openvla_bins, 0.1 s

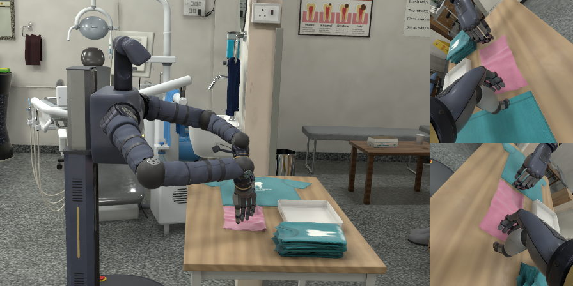R 83 263 1936, -5 99 10, 14 -9 99, 31, tips 15 24 124, 21 70 125, 4 70 126, -13 71 122, -28 73 109. L 94 210 2190, -5 95 32, -14 -32 94, 31, tips 15 -24 124, 21 -70 125, 4 -70 126, -12 -70 121, -28 -72 109. Base. Camera 705, 3 -98 -21

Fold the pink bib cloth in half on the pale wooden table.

131 125 128 129 141 130 83 128 128 128 128 128 128 128 128 128 128 128 128 128 128 128 131 125 127 128 116 125 81 128 128 128 128 128 128 128 128 128 128 128 128 128 128 128 128 128 128
